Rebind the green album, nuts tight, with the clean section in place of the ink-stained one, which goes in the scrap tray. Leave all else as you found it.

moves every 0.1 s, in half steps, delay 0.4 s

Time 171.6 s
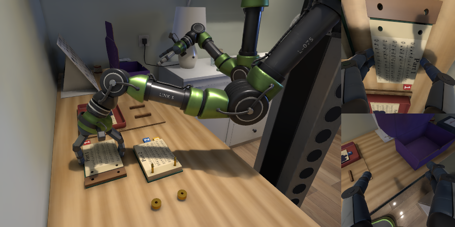C528 R488560516419559508509499600120t500431646i512568647m488568647e587564471 L450598368500600500409500459097t500557646i512442647m488442647e551553372

L543444502t500481500i500516501m500515501
L576448507
L607462508t500480500i500517501m500517501
L622474508
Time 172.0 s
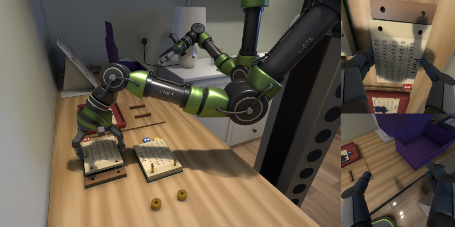C528 R488560516419559508509499600120t500431646i512568647m488568647e587564471 L450593368500600500409500458097t500556646i512443647m488443647e551552372

L628486509t500478500i500519501m500519501
L626494510
L613498509
L599500506
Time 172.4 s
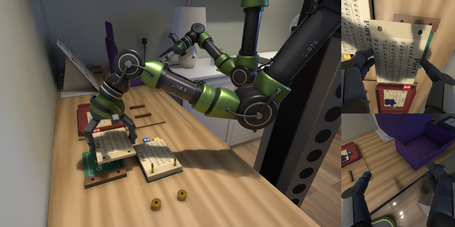C528 R488560516419559508509499600120t500431646i512568647m488568647e587564471 L462585369499600500409499458096t500556646i512443647m488443647e558556372

L575498504
L554498503
L532498502
L515500500
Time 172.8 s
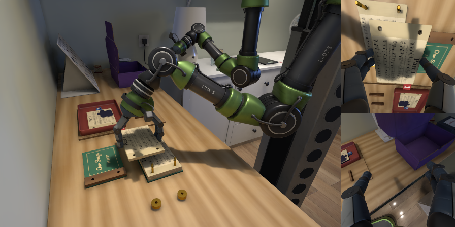C528 R488560516419559508509499600120t500431646i512568647m488568647e587564471 L481584370499600500409499459096t500556646i512443647m488443647e575562372

hold
hold
hold
hold
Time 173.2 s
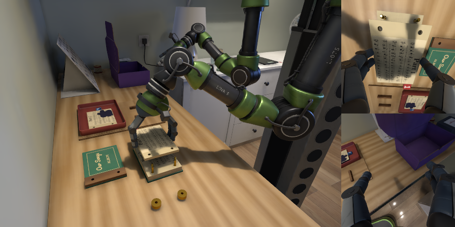C528 R488560516419559508509499600120t500431646i512568647m488568647e587564471 L490584371500600500409499458096t500556646i512443647m488443647e584564371

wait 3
L507500490502498501500
L511502481
L514504474
L514506475502500501500
L510506483
L507508490
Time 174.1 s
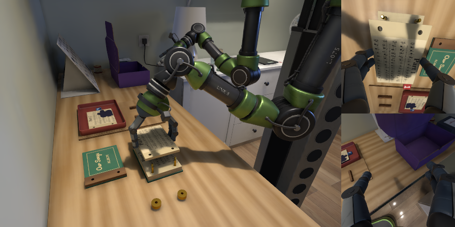C528 R488560516419559508509499600120t500431646i512568647m488568647e587564471 L490584371500600500409500458096t500556646i512443647m488443647e584564371

L502508496
L501512498
L500522500
L503534499
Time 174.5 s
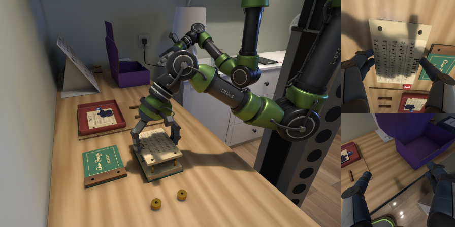C528 R488560515419559508509499600120t500431646i512568647m488568647e587564471 L492586367500600501409500458096t500556646i512443647m488443647e587564370

L503538499
L503534499
L502524501
L502512501
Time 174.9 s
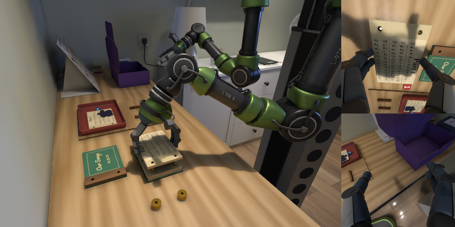C528 R488560516419559508509499600120t500431646i512568647m488568647e587564471 L492588367499600501409500458096t500556646i512443647m488443647e588564370

hold
hold
Lt500484500i500515501m500514501
Lt500494501i500505501m500505501
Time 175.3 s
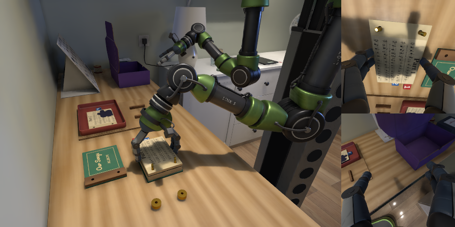C528 R488560516419559508509499600120t500431646i512568647m488568647e587564471 L492594367500600501409500458096t500556646i512443647m488443647e590565370

Lt500501500i500499500m500499500
Lt500502500i500498500m500498500
Lt500503500i500497500m500497500
Lt500504500i500496500m500496500
Lt500514500i500488500m500488500
Lt500515500i500487500m500487500
hold
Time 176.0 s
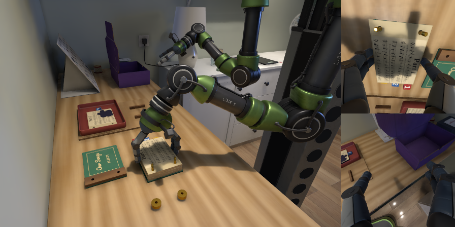C528 R488560516419559508509499600120t500431646i512568647m488568647e587564471 L492594367500600501409500458100t500558645i512441647m488441647e590565370

hold
Lm500499500
hold
hold
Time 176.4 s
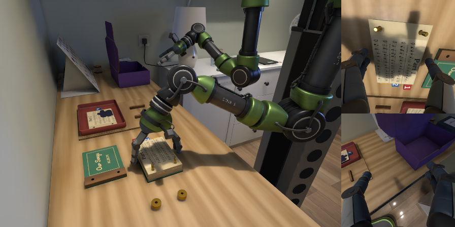C528 R488560516419559508509499600120t500431646i512568647m488568647e587564471 L492594367500600501409500458126t500572645i512428647m488428647e590565370

L503496499
L501490498
L497466496
L488440492
L456438475
L423452457
L395474440
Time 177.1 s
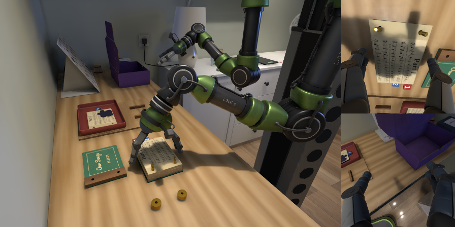C528 R488560516419559508509499600120t500431646i512568647m488568647e587564471 L492594367499600501409500458126t500575645i512426647m488426647e590565370

L381490433498500499500
L380508431
L387522434
L414540449
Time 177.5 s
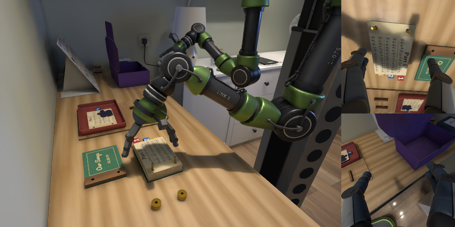C528 R488560516419559508509499600120t500431646i512568647m488568647e587564471 L486585364499600501409500458126t500575645i512426647m488426647e582563370

L441548466
L469540481
hold
hold
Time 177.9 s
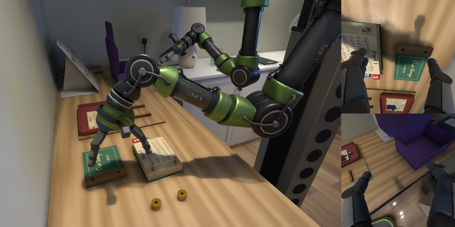C528 R488560516419559508509499600120t500431646i512568647m488568647e587564471 L466586353501600500409501458126t500575645i512426647m488426647e563558367

hold
hold
L502500501
hold
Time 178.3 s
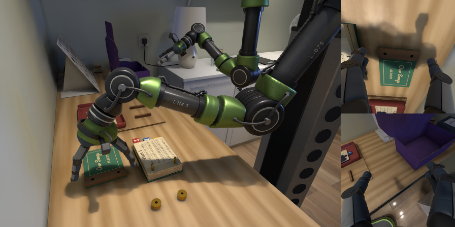C528 R488560515419559508509499600120t500431646i512568647m488568647e587564471 L459592348500600500409500458126t500575645i512426647m488426647e558556365

hold
L502514501
L502528501500502500500
L502534501
L502528501
hold
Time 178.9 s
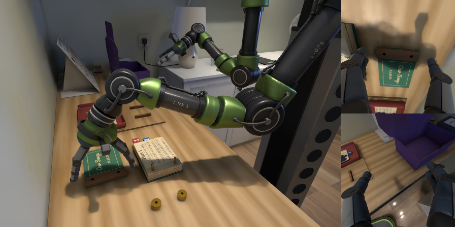C528 R488560515419559508509499600120t500431646i512568647m488568647e587564471 L458592348500600500409500458126t500575645i512426647m488426647e558556365

hold
hold
hold
Lt500491500i500508500m500508500
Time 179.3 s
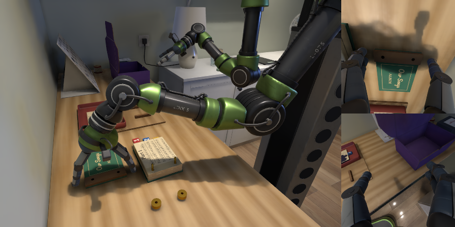C528 R488560515419559508509499600120t500431646i512568647m488568647e587564471 L458597348500600500409500459126t500575645i512426647m488426647e559556365

Lt500487500i500512500m500512500
Lt500488500
Lt500489499i500510499m500510499
Lt500494500i500510500m500510500
Lt500493501i500505501m500504501
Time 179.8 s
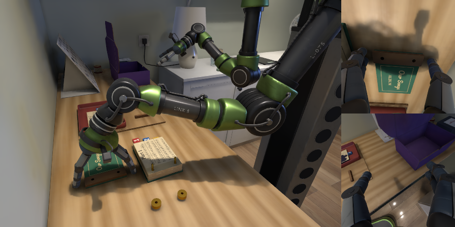C528 R488560516419559508509499600120t500431646i512568647m488568647e587564471 L458598348500600500409500459126t500573646i512428647m488427647e559556365

Lt500482502i500512502m500511502
Lt500470501i500519502m500519502
Lt500471501i500522502m500521502
Lt500470499i500525501m500525501
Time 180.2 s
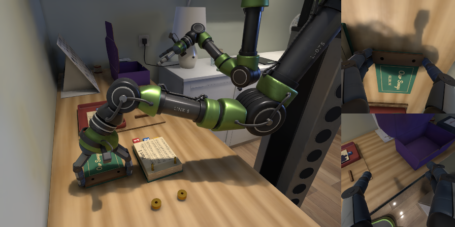C528 R488560515419559508509499600120t500431646i512568647m488568647e587564471 L458598348500600500409500459104t500561645i512440646m488440646e559556365

hold
hold
hold
hold
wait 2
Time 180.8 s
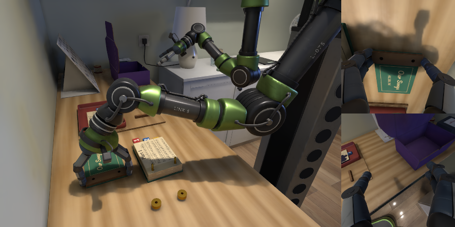C528 R488560515419559508509499600120t500431646i512568647m488568647e587564471 L458598348500600500409500459101t500558645i512439647m488439647e559556365

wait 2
L502492501
L502476501
L502460501
L504448500
L522442504
L551440513
L583446521
L606458527
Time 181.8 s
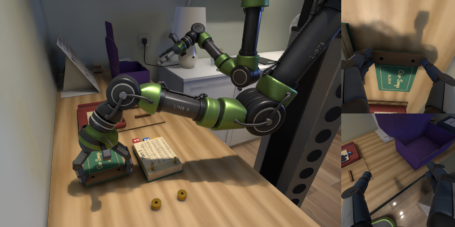C528 R488560515419559508509499600120t500431646i512568647m488568647e587564471 L459595348500600500409500459101t500558645i512439647m488439647e559556365

L618472531
L623486531
L614494529
L603498526
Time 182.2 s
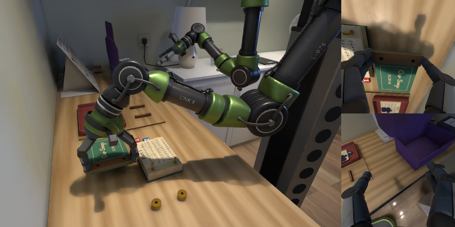C528 R488560515419559508509499600120t500431646i512568647m488568647e587564471 L465586350500600500409500459101t500558645i512439647m488439647e563558366

L583498521
L561498515501498498500
L540498510
hold
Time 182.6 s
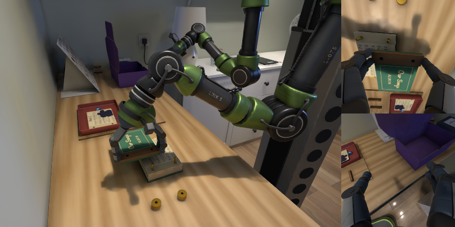C528 R488560516419559508509499600120t500431646i512568647m488568647e587564471 L484583355499600500409499459101t500558645i512439647m488439647e578563368

hold
hold
hold
hold
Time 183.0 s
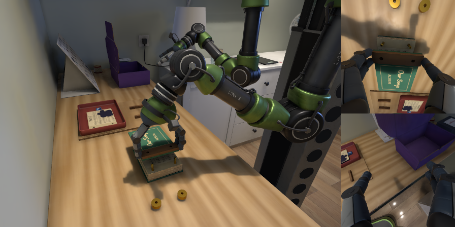C528 R488560516419559508509499600120t500431646i512568647m488568647e587564471 L495583358500600500409500458101t500558645i512439647m488439647e588564369

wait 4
L507504490504500502500
L510506478505500503500
L514510471507500503500
L513508473507500503500
L509510480
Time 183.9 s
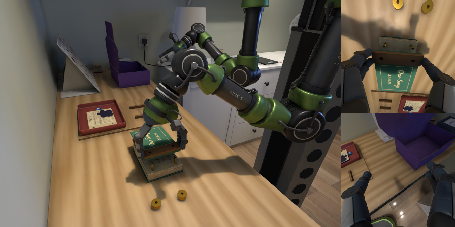C528 R488560516419559508509499600120t500431646i512568647m488568647e587564471 L496583358500600500409500458101t500558645i512439647m488439647e589564370

L505510489
L504510497
L503512499
L502518501
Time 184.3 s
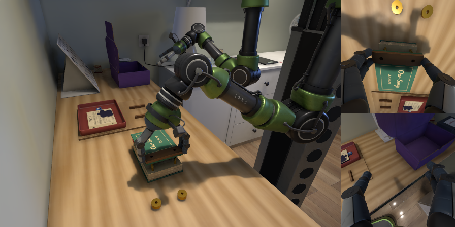C528 R488560515419559508509499600120t500431646i512568647m488568647e587564471 L497584355499600503409500458101t500558645i512439647m488439647e591565369

L502526501
L502528501
L503524499
L503514499
